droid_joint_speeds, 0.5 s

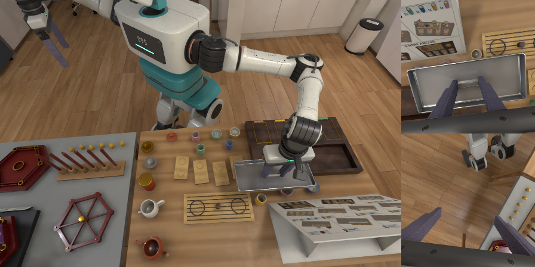R joints 130 73 -97 120 -63 111 -98, 325 -326 301, 0 0 -100, 51 86 0, 128. L joints 100 124 -91 109 -93 99 28, 179 605 135, 0 0 -100, 68 -73 0, 49. Torso joints 309. Base. Camera 525 590 783, -41 -37 -83, -63 78 -3

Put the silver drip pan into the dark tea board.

[0.00, 0.00, 0.00, 0.00, 0.00, 0.00, 0.00, 0.00, -0.11, 0.44, 0.00, -0.28, -0.03, -0.13, -0.75, 0.69, -0.001, 0.000, 0.000, 0.000]
